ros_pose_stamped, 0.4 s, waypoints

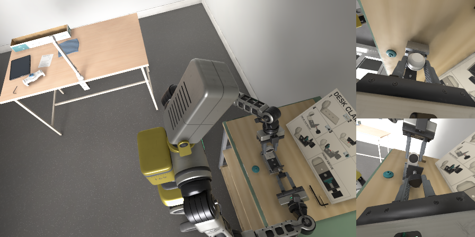R 451 -138 74, 8 97 -23, 89 3 45, 31. L 446 -2 77, 2 -42 -91, 100 4 0, 44. Base. Camera 42 -331 1106, 0 52 -86, 97 -20 -11
right_pose: {position: {x: 0.4508, y: -0.1383, z: 0.0739}, orientation: {x: -0.434, y: -0.655, z: -0.543, w: 0.297}}
right_gripper: {position: 0.0311}
left_pose: {position: {x: 0.4458, y: -0.0021, z: 0.0774}, orientation: {x: 0.676, y: 0.705, z: -0.149, w: 0.155}}
left_gripper: {position: 0.0436}
base: {forward: 0.0000, left: 0.0000, turn_left: 0.000}

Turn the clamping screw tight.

right_pose: {position: {x: 0.4518, y: -0.1374, z: 0.0743}, orientation: {x: -0.640, y: -0.449, z: -0.271, w: 0.562}}
right_gripper: {position: 0.0000}
left_pose: {position: {x: 0.4460, y: -0.0022, z: 0.0777}, orientation: {x: 0.677, y: 0.704, z: -0.150, w: 0.154}}
left_gripper: {position: 0.0333}
base: {forward: 0.0002, left: 0.0000, turn_left: 0.001}
